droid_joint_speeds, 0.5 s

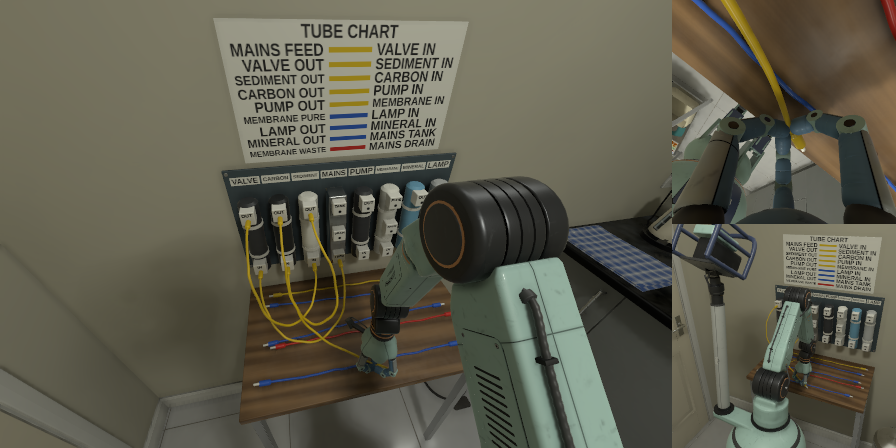R joints -4 32 121 11 26 68, 362 52 828, -12 9 -99, 27 -96 -12, 1, tips 0 -2 132, 11 9 132, -8 4 131. Torso joints 281. Base. Head -8 36. Camera 59 198 1547, 80 -11 -59, -14 -99 0

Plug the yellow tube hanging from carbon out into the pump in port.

[0.02, -0.14, -0.19, -0.43, 0.18, -0.63, 0.96, 0.000, 0.005, -0.004, -0.005, -0.002, -0.006, 0.005, -0.003, -0.005, 0.000, 0.000, 0.000, 0.000, 0.00, 0.00]
